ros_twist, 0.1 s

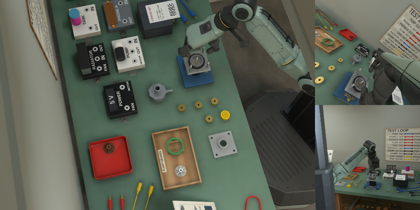R 343 -362 134, 0 0 -100, 91 -41 0, 35, tips 20 19 135, 21 94 136, 8 53 89, -13 48 79. Base. Camera 881 160 1591, -20 -29 -94, -83 56 1

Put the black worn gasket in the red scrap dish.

twist: {linear: {x: 0.005, y: -0.002, z: -0.051}, angular: {x: 0.00, y: 0.00, z: 0.00}}
gripper: {position: 0.035}
thumb: {thumb_x: 0.000, thumb_y: 0.000, thumb_z: 0.000}
index: {index_x: 0.000, index_y: 0.000, index_z: 0.000}
middle: {middle_x: 0.000, middle_y: 0.000, middle_z: 0.000}
ring: {ring_x: 0.000, ring_y: 0.000, ring_z: 0.000}
cmd_vel: {linear: {x: 0.000, y: 0.000}, angular: {z: 0.00}}
